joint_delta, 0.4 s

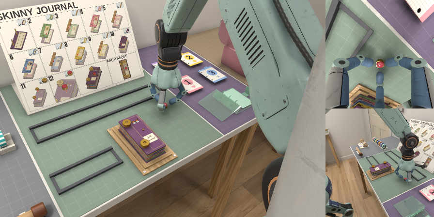R joints 19 45 91 3 37 148, 501 -181 10, 0 -1 -100, -98 -18 0, 31, tips 0 -24 132, 20 12 133, -21 12 132. Torso joints 274. Base. Camera -40 278 582, 59 -50 -64, -59 -80 7

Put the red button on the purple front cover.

R499511498501491500500t500500500i501500500m500500500 B500500500
